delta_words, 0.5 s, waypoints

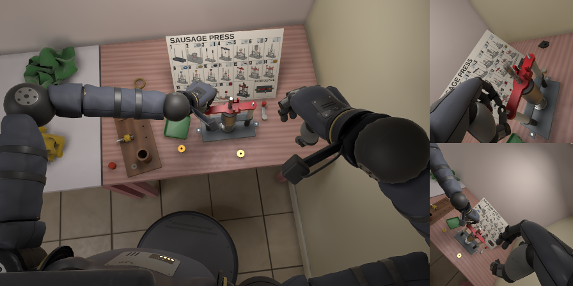R 143 518 173, 0 100 0, -35 0 94, 33, tips 15 23 125, 24 71 125, 6 71 125, -10 41 66, -22 39 59. L -30 888 365, 1 100 0, -55 0 -84, 7, tips 17 -31 107, 18 -60 108, 6 -45 63, -10 -43 56, -22 -42 51. Base. Camera 1869, 0 96 27, 100 0 0

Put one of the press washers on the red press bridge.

R right 0 tipaway 0t500499500i500501500m500500500r500500500l500500500 L left 1 down 14 close 7t499496497i501507496m500500500r500501500l500500500 B500500500
